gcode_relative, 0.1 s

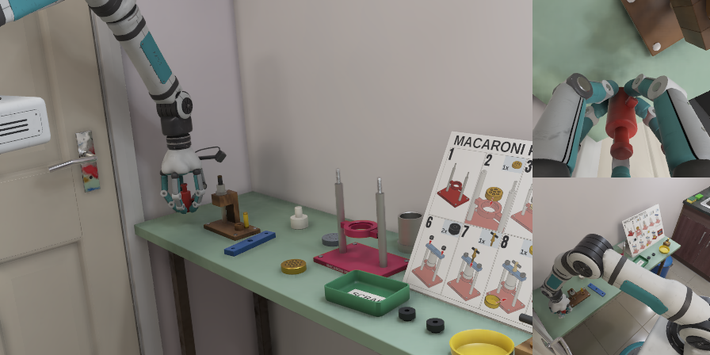R 637 124 51, -1 0 -100, -98 18 1, 22, tips 0 -19 146, 18 -5 147, 11 15 147, -12 15 146, -18 -7 146. Camera -460 -1169 542, 71 66 -25, 66 -75 -9

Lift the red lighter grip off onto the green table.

G91 G1 X-0.2 Y-0.2 Z-9.3 A0.0 B0.0 C0.0 S6.7
M100 (thumb) 0.0 -0.9 0.0
M100 (index) 1.0 -0.5 0.5
M100 (little) -0.9 0.0 0.4
